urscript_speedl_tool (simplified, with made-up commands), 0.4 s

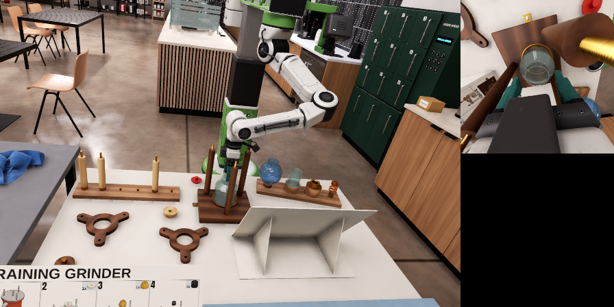R 90 651 1063, 0 100 0, -9 0 100, 71. Base. Camera 818, 7 47 88, 99 -15 0

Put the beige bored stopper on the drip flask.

speedl(in_tool([0.032, -0.014, -0.222, -0.01, 0.01, -0.06]), a=5)
rq_move(64)
set_base([0.000, 0.000, 0.000])
